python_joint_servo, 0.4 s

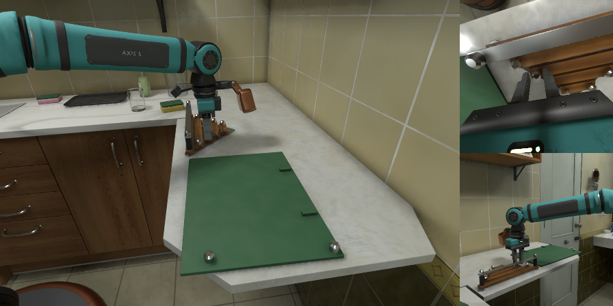R joints -6 7 93 0 80 29, 725 65 946, 0 0 -100, 40 91 0, 26. Camera 424 -580 1270, 44 75 -49, 85 -52 -3
arm.servo_j([-0.097, 0.121, 1.626, 0.002, 1.392, 0.513])
arm.gripper.move(0.026)

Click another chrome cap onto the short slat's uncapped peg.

arm.servo_j([-0.048, 0.083, 1.591, 0.002, 1.464, 0.464])
